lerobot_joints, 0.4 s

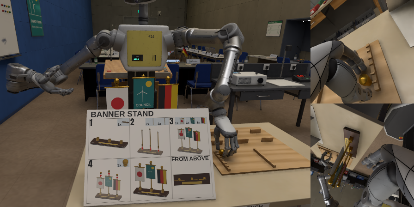R joints -10 53 20 88 -53 100 -77, 407 -428 293, 23 91 33, -10 36 -93, 104, tips 9 -10 133, 25 112 135, 7 113 135, -11 113 131. L joints 87 45 -123 77 -128 33 -80, 709 272 34, 1 0 -100, -98 -21 -1, 42, tips 14 -22 134, 25 -79 136, 6 -80 135, -11 -80 131. Torso joints 788. Base. Camera 1476 -156 509, -94 16 -31, 16 99 2
{"right_j1.pos": -9.9, "right_j2.pos": 52.7, "right_j3.pos": 20.3, "right_j4.pos": 88.2, "right_j5.pos": -53.1, "right_j6.pos": 100.5, "right_j7.pos": -76.6, "right_grip.pos": 100, "right_thumb_x.pos": 8.8, "right_thumb_y.pos": -10.0, "right_thumb_z.pos": 133.1, "right_index_x.pos": 24.9, "right_index_y.pos": 112.3, "right_index_z.pos": 134.9, "right_middle_x.pos": 6.5, "right_middle_y.pos": 112.7, "right_middle_z.pos": 135.3, "right_ring_x.pos": -11.4, "right_ring_y.pos": 113.1, "right_ring_z.pos": 131.3, "left_j1.pos": 86.9, "left_j2.pos": 44.9, "left_j3.pos": -122.8, "left_j4.pos": 77.3, "left_j5.pos": -128.4, "left_j6.pos": 32.6, "left_j7.pos": -80.5, "left_grip.pos": 40, "left_thumb_x.pos": 13.9, "left_thumb_y.pos": -21.9, "left_thumb_z.pos": 134.1, "left_index_x.pos": 24.8, "left_index_y.pos": -79.4, "left_index_z.pos": 135.6, "left_middle_x.pos": 6.5, "left_middle_y.pos": -80.1, "left_middle_z.pos": 135.4, "left_ring_x.pos": -11.4, "left_ring_y.pos": -80.1, "left_ring_z.pos": 131.4, "t1.pos": 788.4, "forward.pos": 0.0, "left.pos": 0.0, "turn_left.pos": 0.0}

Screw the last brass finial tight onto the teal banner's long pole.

{"right_j1.pos": -9.9, "right_j2.pos": 52.7, "right_j3.pos": 20.3, "right_j4.pos": 88.2, "right_j5.pos": -53.1, "right_j6.pos": 100.5, "right_j7.pos": -76.6, "right_grip.pos": 100, "right_thumb_x.pos": 8.8, "right_thumb_y.pos": -9.9, "right_thumb_z.pos": 133.1, "right_index_x.pos": 24.9, "right_index_y.pos": 112.2, "right_index_z.pos": 134.9, "right_middle_x.pos": 6.5, "right_middle_y.pos": 112.7, "right_middle_z.pos": 135.4, "right_ring_x.pos": -11.4, "right_ring_y.pos": 113.1, "right_ring_z.pos": 131.4, "left_j1.pos": 86.9, "left_j2.pos": 45.0, "left_j3.pos": -122.8, "left_j4.pos": 77.3, "left_j5.pos": -128.4, "left_j6.pos": 32.6, "left_j7.pos": -80.5, "left_grip.pos": 25, "left_thumb_x.pos": 15.4, "left_thumb_y.pos": -29.5, "left_thumb_z.pos": 134.1, "left_index_x.pos": 24.8, "left_index_y.pos": -69.1, "left_index_z.pos": 135.6, "left_middle_x.pos": 6.5, "left_middle_y.pos": -71.2, "left_middle_z.pos": 135.4, "left_ring_x.pos": -11.4, "left_ring_y.pos": -71.2, "left_ring_z.pos": 131.4, "t1.pos": 788.4, "forward.pos": 0.0, "left.pos": -0.2, "turn_left.pos": 0.0}
